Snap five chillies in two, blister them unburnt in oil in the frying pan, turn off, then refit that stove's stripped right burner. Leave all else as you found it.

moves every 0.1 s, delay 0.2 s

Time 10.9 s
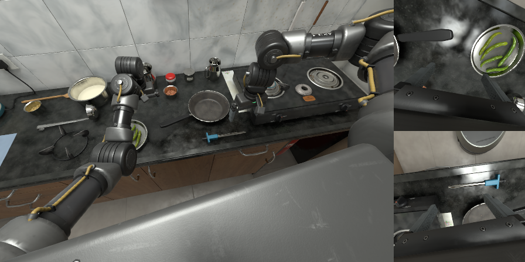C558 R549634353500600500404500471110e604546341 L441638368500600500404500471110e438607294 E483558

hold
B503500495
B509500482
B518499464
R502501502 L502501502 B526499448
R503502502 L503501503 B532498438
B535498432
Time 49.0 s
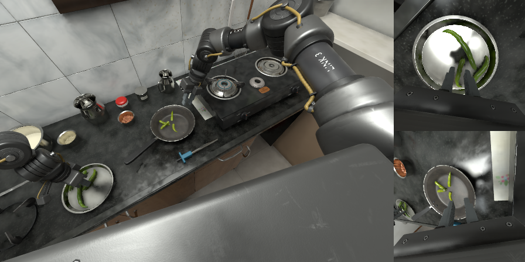C558 R486640378466593484581537546023e553544352 L384664289501600500405501530023e347563252 E483558

L500507498
hold
hold
L500500500501500500497
hold
hold
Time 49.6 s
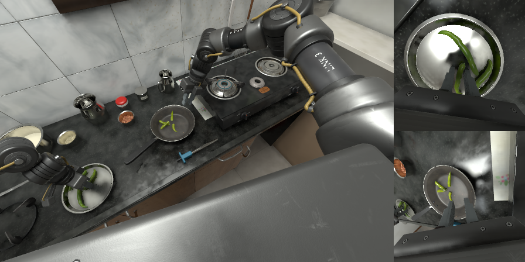C558 R486640378466593484581537546023e553544352 L383668289501600500405501532023e347565252 E483558

L500500500500500500497
hold
L501500500499500500497
hold
L500500500500500500497
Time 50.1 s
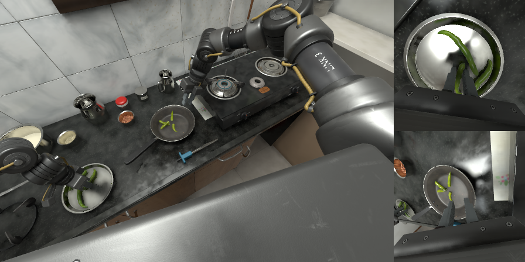C558 R486640378466593484581537546023e553544352 L383668289501600500405501532014e347565252 E483558

hold
L500500500500500500497
hold
hold
R496496493496499508500 L501483501
R492492485491499515506 L503467502501500500500
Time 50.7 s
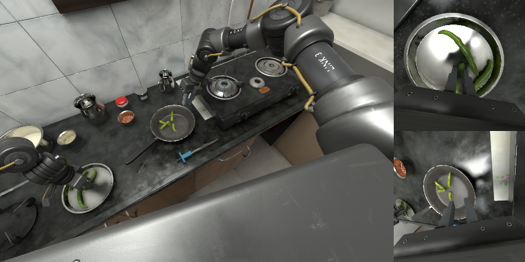C558 R486640378466593484581537546023e553544352 L383668289501600500405501532013e347565252 E483558

R491489480487499520500 L506455505502502499500
R490488480486499521511 L510453507502504498500e498474500
R491489483488499519500 L516459514503506497500
R492491486490499515500 L523469521504509495500
R495495492494499509500 L531482528506513493500
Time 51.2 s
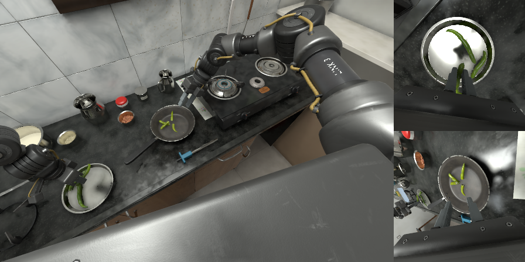C558 R481636370443576469566565538036e565553352 L386650291502600503407501535013e345555251 E483558

L538489535508516491500
L543495538510518490500
L545498539510519490500e511507523
L547499541511519490500e513508525
L547499541511519490500e515510526
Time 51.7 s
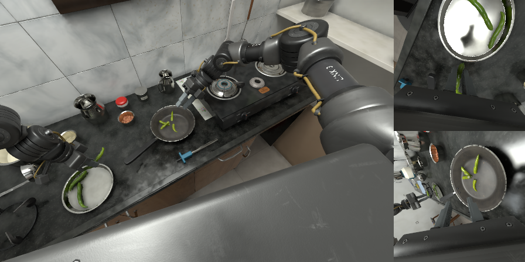C558 R480634367436567463558574534036e568557352 L404643307518598513419507558013e350555261 E483558

L546499540512518491500e515514523
L546499540513517492500e516514523
L545498540514516492500e517515522
L545498540515515493500e518514522
L545498540516515493500
